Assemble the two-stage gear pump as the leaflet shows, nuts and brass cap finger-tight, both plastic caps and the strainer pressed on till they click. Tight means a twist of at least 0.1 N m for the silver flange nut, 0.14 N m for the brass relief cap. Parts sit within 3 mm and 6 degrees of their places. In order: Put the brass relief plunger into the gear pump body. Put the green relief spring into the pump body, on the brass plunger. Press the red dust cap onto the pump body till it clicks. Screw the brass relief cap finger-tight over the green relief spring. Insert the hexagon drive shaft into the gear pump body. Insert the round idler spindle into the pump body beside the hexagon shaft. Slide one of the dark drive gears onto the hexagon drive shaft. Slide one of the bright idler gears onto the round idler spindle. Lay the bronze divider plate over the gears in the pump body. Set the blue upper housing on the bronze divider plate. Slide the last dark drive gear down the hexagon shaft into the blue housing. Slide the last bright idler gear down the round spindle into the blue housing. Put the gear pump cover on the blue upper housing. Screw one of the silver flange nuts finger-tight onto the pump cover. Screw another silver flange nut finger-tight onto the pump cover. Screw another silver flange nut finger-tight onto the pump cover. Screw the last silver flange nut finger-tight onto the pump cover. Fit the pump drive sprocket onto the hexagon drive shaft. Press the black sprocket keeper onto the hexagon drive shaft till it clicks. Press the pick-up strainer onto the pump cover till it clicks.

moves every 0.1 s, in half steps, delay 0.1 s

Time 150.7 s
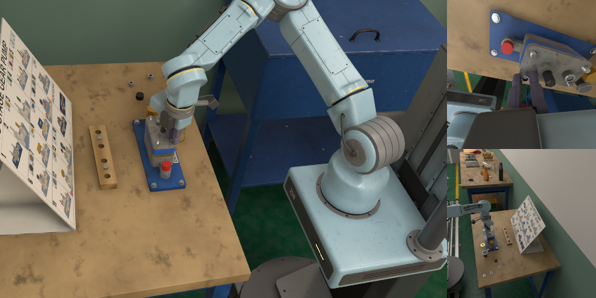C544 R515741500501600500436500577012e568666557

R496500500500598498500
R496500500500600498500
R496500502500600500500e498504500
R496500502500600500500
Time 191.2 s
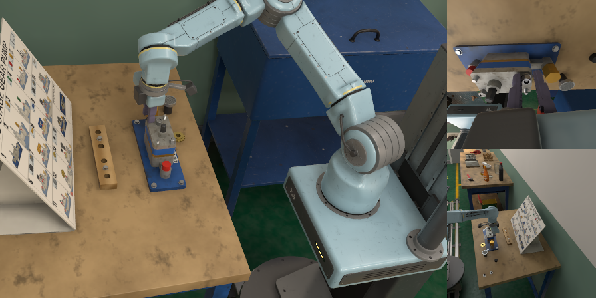C544 R499741516501600500454500589019e566671559

hold
R500500500500500500500
hold
R500500500500506500500
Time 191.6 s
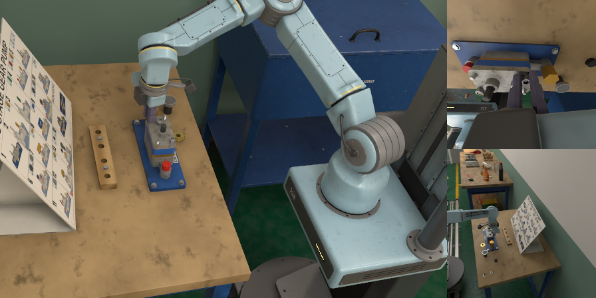C544 R499741517501600500447500585012e566671559

R498500502500534500500
R496500502500566500500e498508502
R496500504500588500500
R496500504500598500500
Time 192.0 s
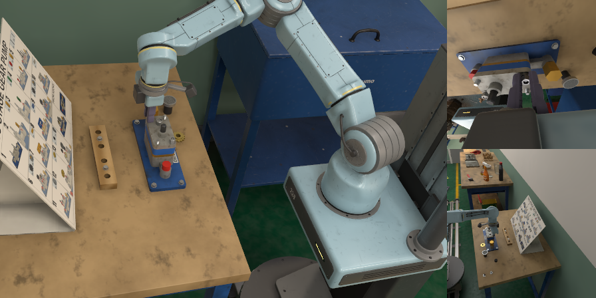C544 R499741517501600500470500595012e566672559

R495500506500602500500
R497500506500602500500e498506502
R497500506500600500500
R499500506500600500500
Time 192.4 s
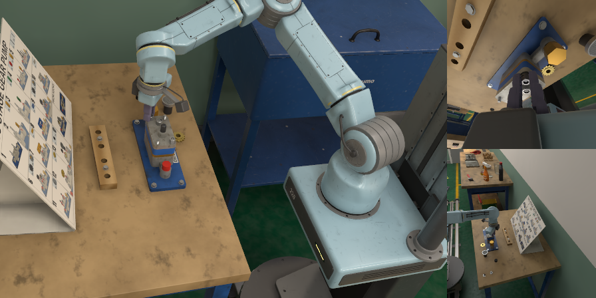C544 R498741518500600500543500590012e565672559

R499500506500600500500
R501500506500598500500e500506504
R502500504500588500500
R502500504500564500500
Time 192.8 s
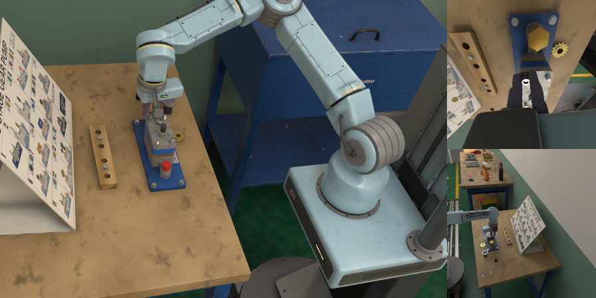C544 R497742519500600501593500537012e566673560

R502500502500542500510
R500500500500520500507
hold
hold
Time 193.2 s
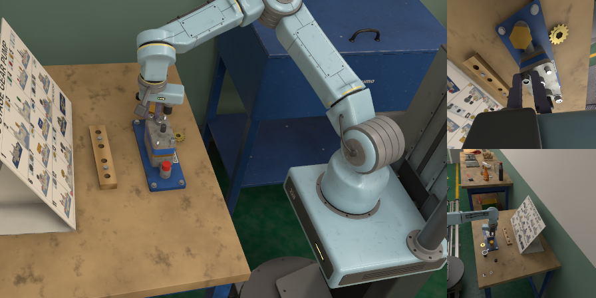C544 R498742520500600501600500503019e566673561

R500500500500494500500
R496500498500474500500
R494500495500450500500
R495500493500426500500
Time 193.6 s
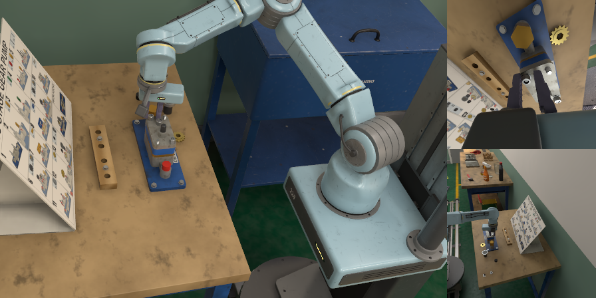C544 R497742520500600501599500511019e566673560

R499500492500408500500e494502495
R501500492500400500500e496502498
R503500492500398500500e498498498
R505500492500398500500e498496498
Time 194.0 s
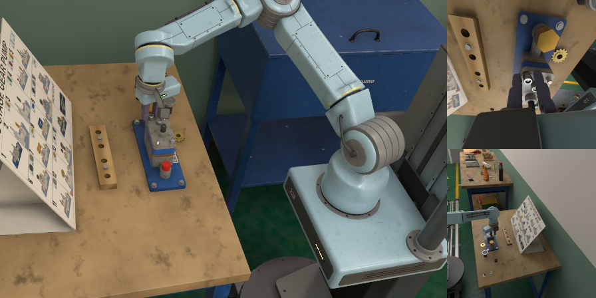C544 R497742518500600500573500568019e565673559

R507500493500398500500e500496498
R507500495500398500500e502498500
R509500495500398500500
R508500497500406500500
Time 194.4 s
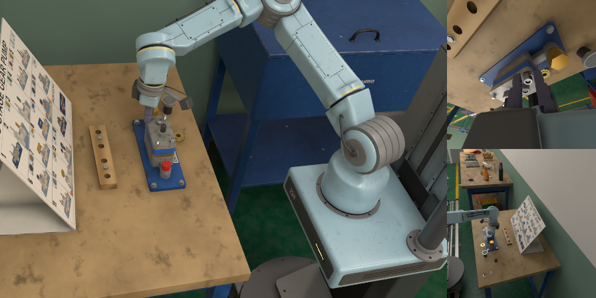C544 R498742516500600500505500600019e565672559

R504500502500424500500
R501500506500448500481
R500500504500474500500
hold
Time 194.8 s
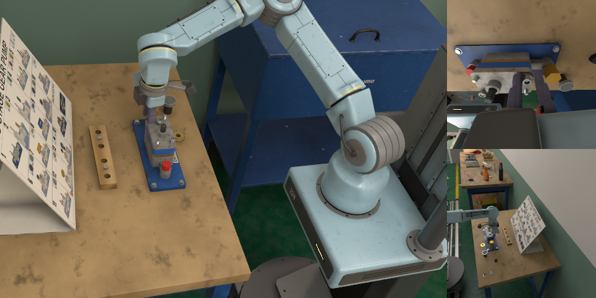C544 R499742516501600500450500587018e566671559

hold
hold
hold
R500500500500508502500
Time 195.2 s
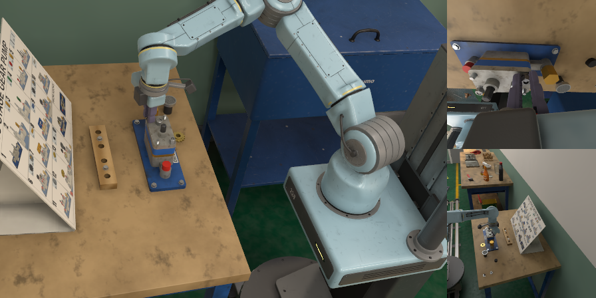C544 R499742517501600500448500585012e566671559

R498500502500538502500
R496500502500568500500e498506502
R496500504500588498500
R496500504500598498500
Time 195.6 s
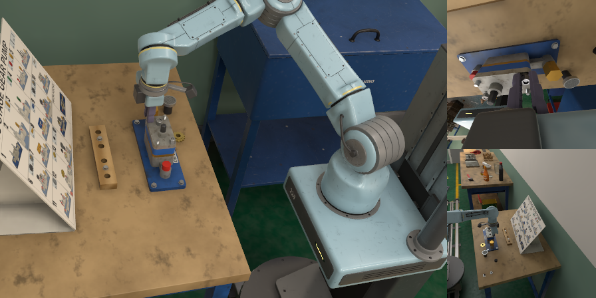C544 R499742517500600500472500596012e566672559

R495500506500600500500
R497500506500602498500e498506502
R497500506500604498500
R499500506500602500500
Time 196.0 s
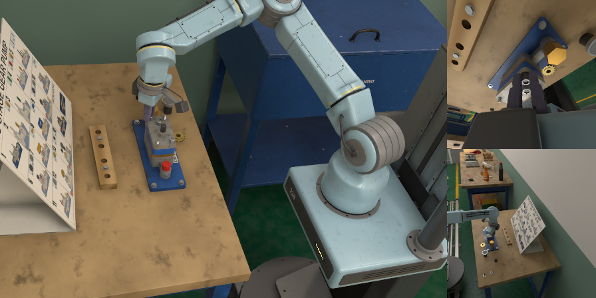C544 R498742518500600500536500593012e565672559

R499500506500598500500
R501500506500596500500e502506504
R502500504500586500500
R502500504500562500500
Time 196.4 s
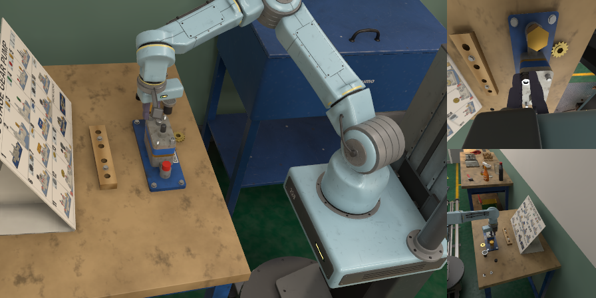C544 R497742519500600501594500535012e566673560

R502500502500538500500
R500500500500518500500
hold
hold
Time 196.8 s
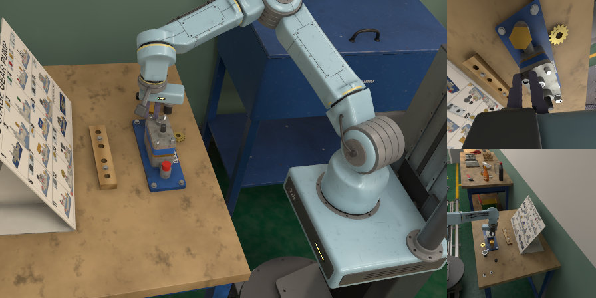C544 R498742520500600501600500503012e566673561

R500500500500500500510
R500500500500500500507
hold
hold
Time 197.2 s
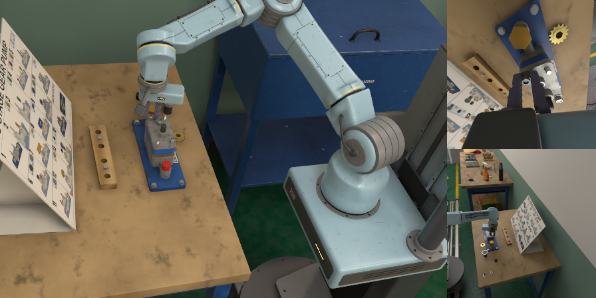C544 R498742520500600501600500503018e566673561

R500500498500492500500
R496500498500472500500
R494500495500448500500
R495500493500424500500
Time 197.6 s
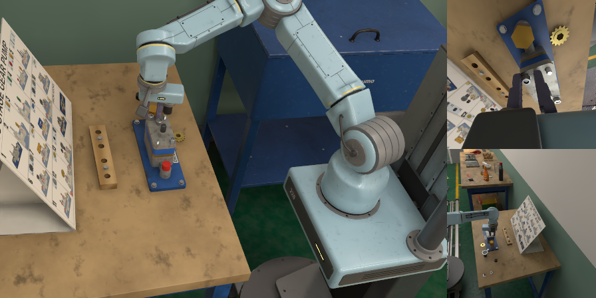C544 R497742520500600501599500512019e566673560

R497500492500406500500e494500495
R501498490500400500500e496502498
R503500490500398500500e498500498
R505500492500398500500e500496498
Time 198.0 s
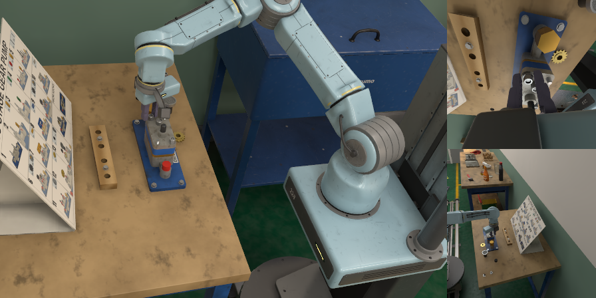C544 R497742518500600500572500570019e565673559

R507500495500398500500e502496500
R509500495500398500500
R509500495500400500500
R506500499500406500500
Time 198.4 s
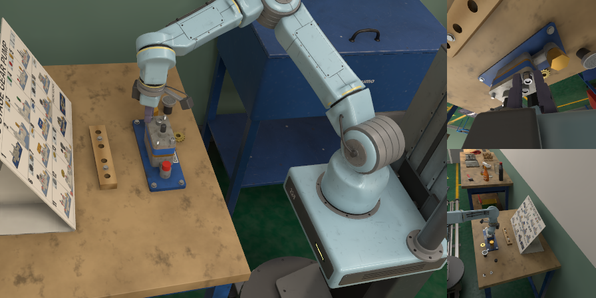C544 R498742516500600500503500600019e565672559

R504500504500428500500
R501500506500450500481
R500498502500476500500
hold
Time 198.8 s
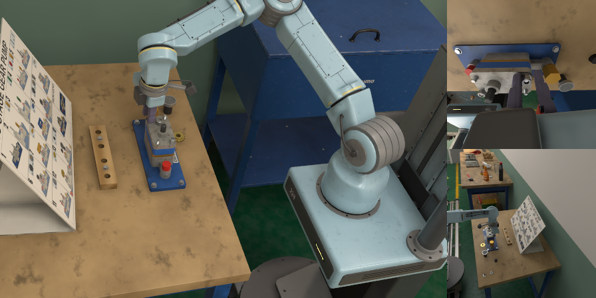C544 R499742517501600500450501586019e566671559

hold
hold
hold
R500500500500510502500
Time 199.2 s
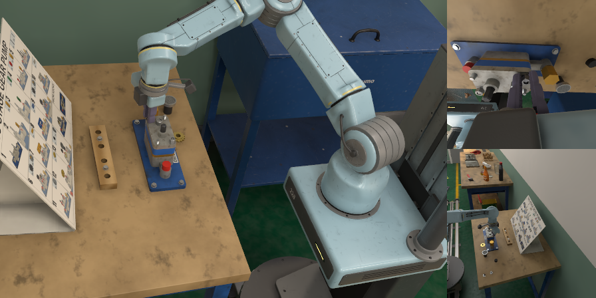C544 R499742517501600500448501585012e566671559

R498500502500540502500e500506504
R496500502500572500500
R496500504500590498500
R496500504500598498500e496506500
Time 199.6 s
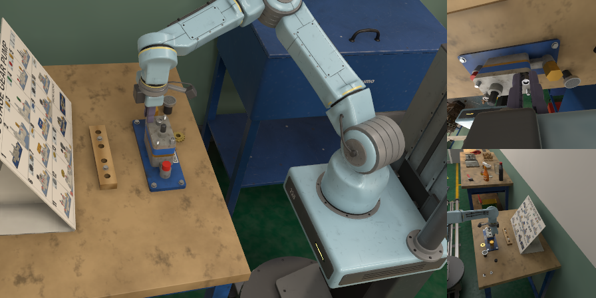C544 R498742517500600500474500597012e566672559

R495500506500600500500
R497500506500602500500
R499500506500602500500
R499500506500600500500e502504504
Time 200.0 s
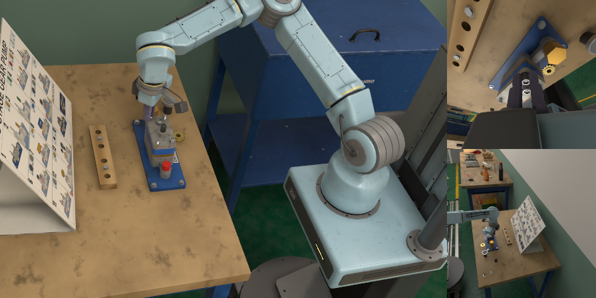C544 R497742518500600500547500588012e565672560

R501500506500600500500
R501500506500596500500
R502500504500586498500
R502500502500562498500
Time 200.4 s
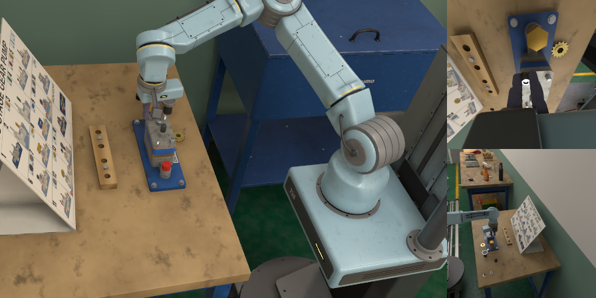C544 R497742519500600501594500534012e566673560

R502500500500536500510e502506504
R500500500500514500507
hold
R500500500500500500500
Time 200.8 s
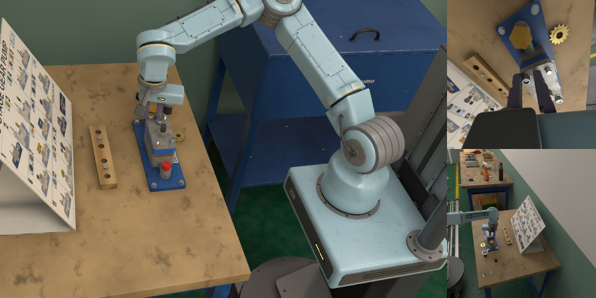C544 R498742520500600501600500503020e566673561

R500500500500492500500
R496500498500470500500
R492500495500444500500
R495500491500420500500
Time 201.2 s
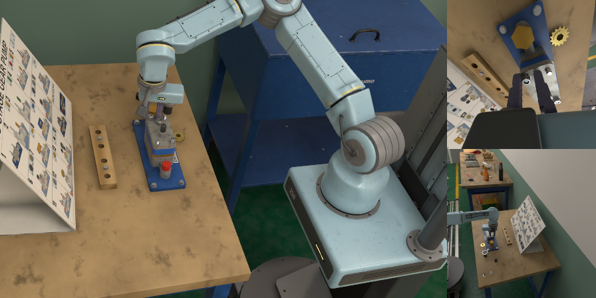C544 R497742520500600501599500513019e566673560

R499500492500404500500
R503500492500400500500
R503500492500398500500e498502500
R505498490500400500500e500502502
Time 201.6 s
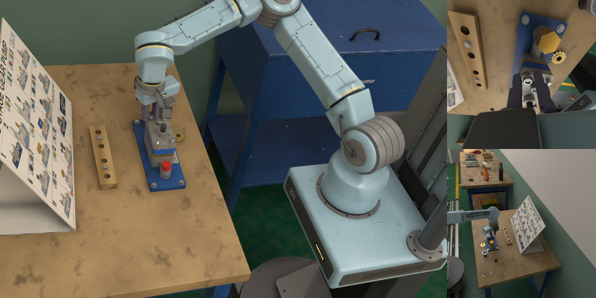C544 R497742518500600501570499572019e565672559

R507500493500400500500e500498500
R509500495500398500500e502496500
R508500497500400500500e504496500
R506500499500406500500e504496500
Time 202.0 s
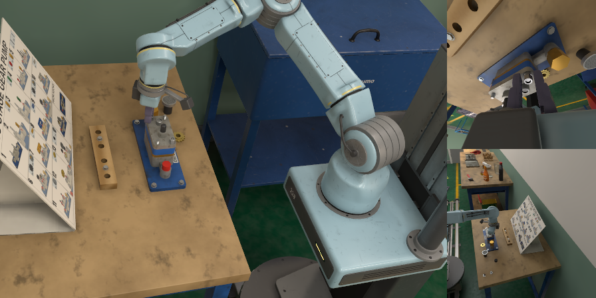C544 R498742516500600500502500600019e565672559

R504500502500428500500
R502500504500454500481
R500500504500478500500
hold
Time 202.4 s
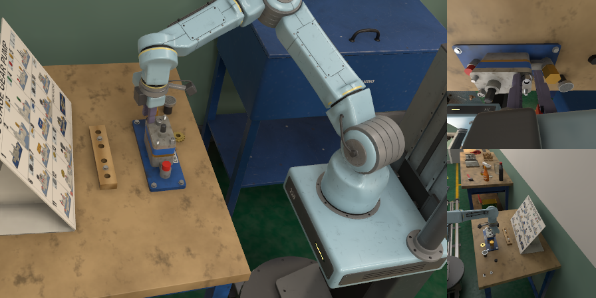C544 R499742516500600500452500588019e566671559

hold
hold
hold
R500500500500514500500
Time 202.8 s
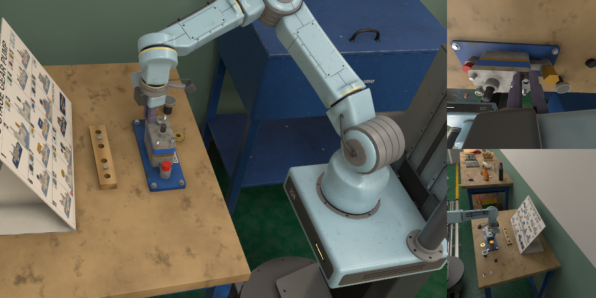C544 R499742517501600500447500585012e566672559

R498500502500546500500
R496500502500574500500
R496500504500592500500e498506502
R496500504500598500500
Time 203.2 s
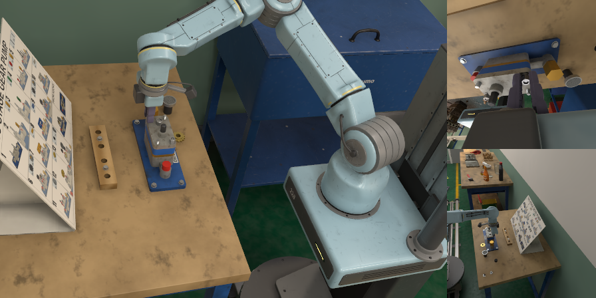C544 R498742517500600500476500597012e566671559

R495500506500600500500
R497500506500602500500e500504502
R497500506500602500500
R499500506500600500500
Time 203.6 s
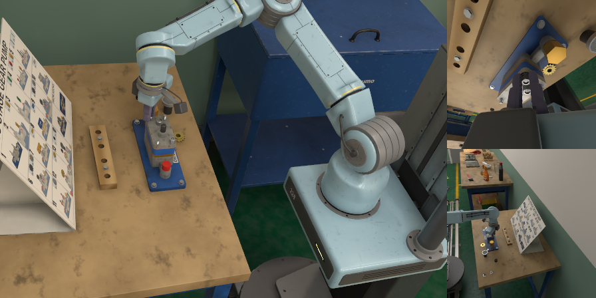C544 R497742518500600500549500587012e565672559

R501500506500598500500e502504504
R501500506500596500500
R502500504500584500500
R502500502500558500500
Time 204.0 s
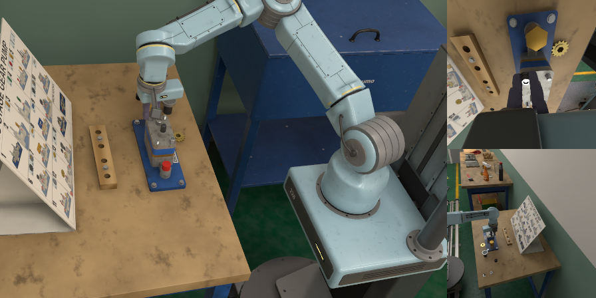C544 R497742519500600501595500532012e566673560

R502500502500534500500
R500500500500514500500
hold
hold
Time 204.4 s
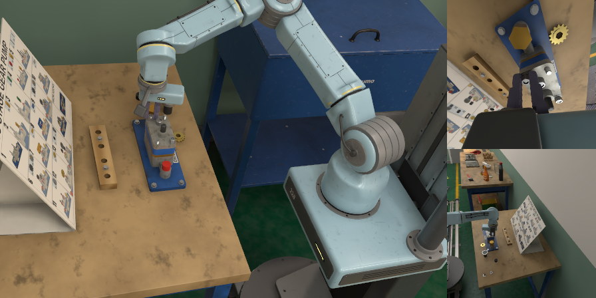C544 R498742520500600501600500503012e566673560

R500500500500500500510
R500500500500500500507
hold
hold
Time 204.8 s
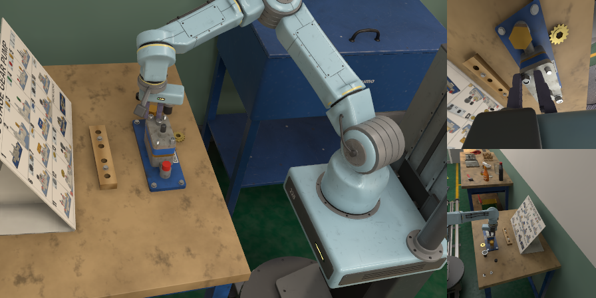C544 R498742520500600501600500503019e566673560

R498500498500490500500
R496500496500468500500
R494500495500442500500e494504497
R495500493500418500500
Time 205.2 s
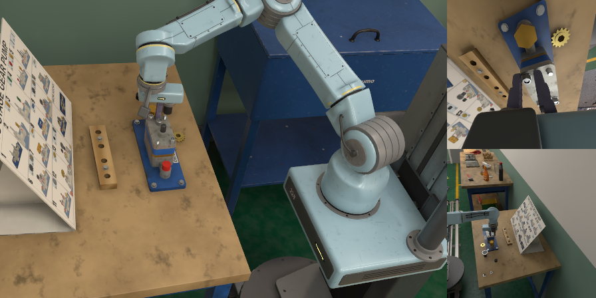C544 R497742519500600501598500519019e566673560

R499500492500404500500
R501498490500398500500
R503500492500398500500
R505500492500398500500e500502500
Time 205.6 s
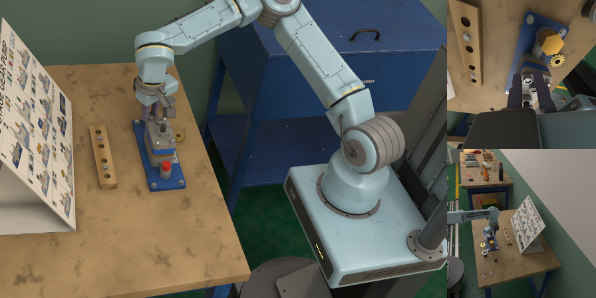C544 R497742518500600500561500579019e565672559

R507500493500400500500e502502502
R509500495500400500500e502498502
R508500497500398500500e504496502
R506500499500408500500
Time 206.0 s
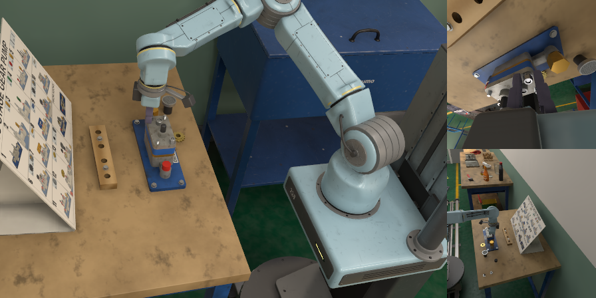C544 R498742516500600500491500600019e565672559

R504500502500430500500
R502500504500456500481
hold
R500500502500496500500
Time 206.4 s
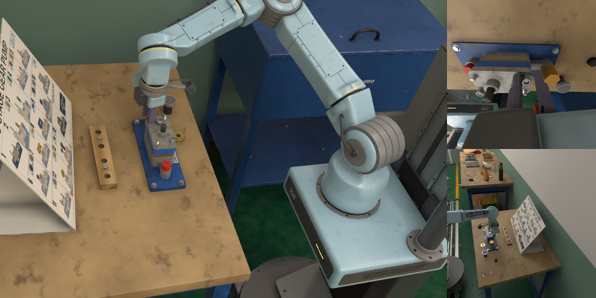C544 R499742517501600500448500585019e566672559

hold
hold
hold
hold
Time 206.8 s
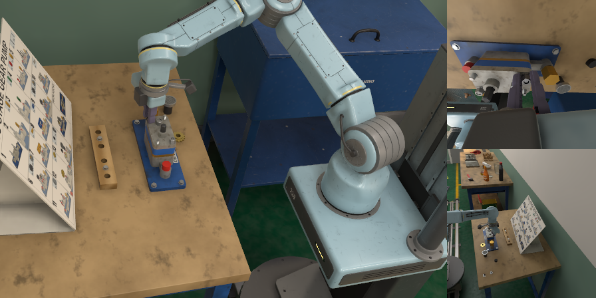C544 R499742517501600500447500585013e566672559

hold
hold
hold
R498500500500516500500
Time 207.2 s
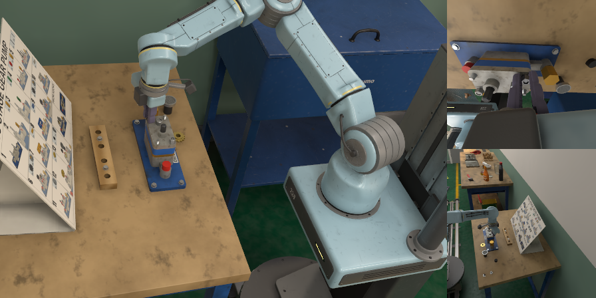C544 R499742517501600500447501585012e566672559

R496500502500548500500
R496500502502576500500
R496500504502592500500e498506502
R496500504500600500500
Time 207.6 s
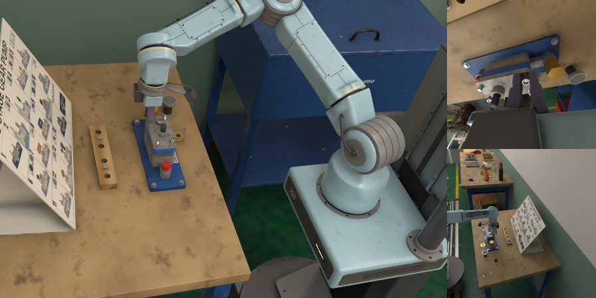C544 R498742517500600500486500599012e565671559

R495500506500602500500
R497500506500600500500
R497500506500600500500
R499500506500602500500e500504502
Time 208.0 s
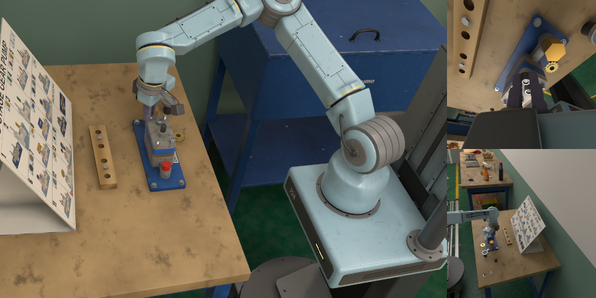C544 R497742518500600500550500587012e565672560

R501500506500600500500
R501500506500596500500
R502500504500580498500
R502500502500554498500e500506504
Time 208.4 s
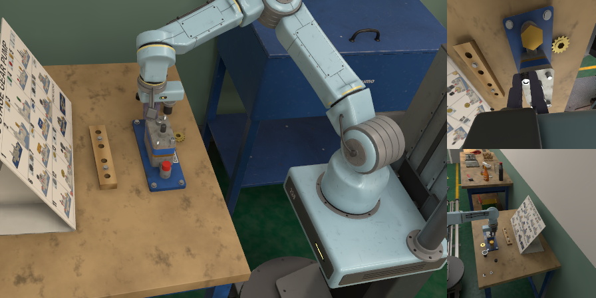C544 R498742519500600501597500523012e566673560

R502500502500530500510
R500500500500514500507
hold
hold
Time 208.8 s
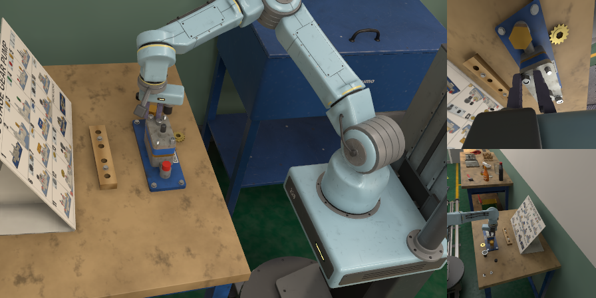C544 R498742520500600501600500502019e566673561

R498498500500486500500
R494498497500464500500
R495500493500440500500
R497502492500416500500
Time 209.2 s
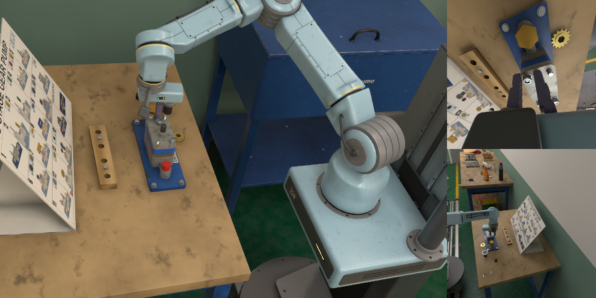C544 R497742519500600501598500520019e565673560

R499500492500402500500
R501500492500398500500e498500498
R503500492500398500500e500502500
R507500493500398500500
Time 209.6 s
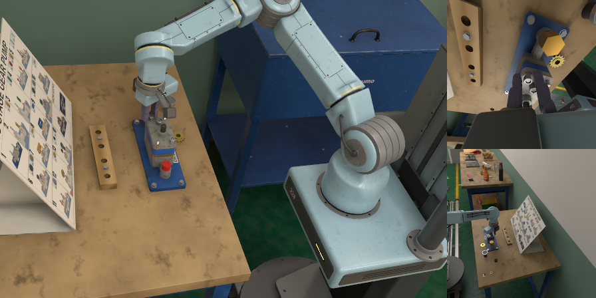C544 R497742517500600500560500580019e565673559

R507500493500400500500
R509500495500398500500
R508500497500400500500
R506500501500412500500e504500504
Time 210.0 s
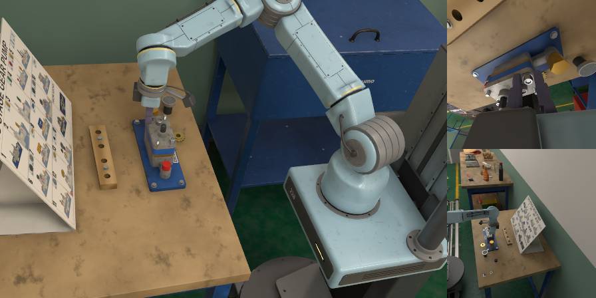C544 R498742516500600500488500599019e565672559

R504500504500432500500
R502500504500458500481
hold
R500500502500496500500
